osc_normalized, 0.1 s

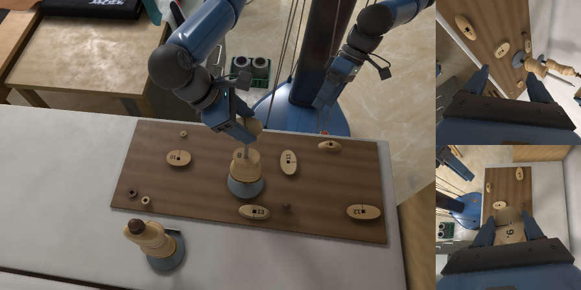R 679 -130 329, -15 57 -81, 95 32 5, 55. L 475 29 204, 59 -25 -77, 69 -34 64, 79. Base. Camera 1021 -45 891, -44 -20 -88, -31 95 -6

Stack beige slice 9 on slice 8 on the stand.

[-0.001, 0.008, -0.020, -0.014, 0.015, -0.067, 0.03, 0.000, 0.000, 0.000, 0.000, 0.000, 0.000, -0.67, 0.000, 0.000, 0.000]
